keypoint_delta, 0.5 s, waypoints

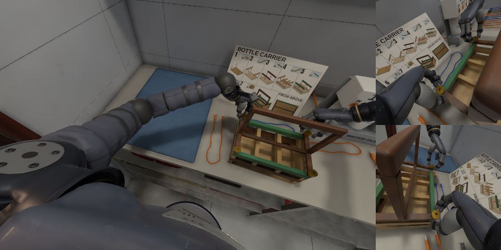R 503 509 319, -19 96 -19, -71 0 70, 28, tips 15 25 124, 23 68 126, 6 68 125, -10 40 65, -22 39 59. L 251 507 408, 17 96 -22, -79 0 -61, 28, tips 15 -26 124, 24 -68 125, 6 -68 125, -10 -40 66, -21 -39 60. Base. Head 25 55. Camera 643, 0 82 57, 100 0 0

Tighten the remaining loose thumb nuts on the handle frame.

R501500499491500504506500493t500502500i500494499m500492500r500500500l501499499 L500500500505500505492500494t500498500i500509500m500504500r500500500l500500500 B500500500 E501499
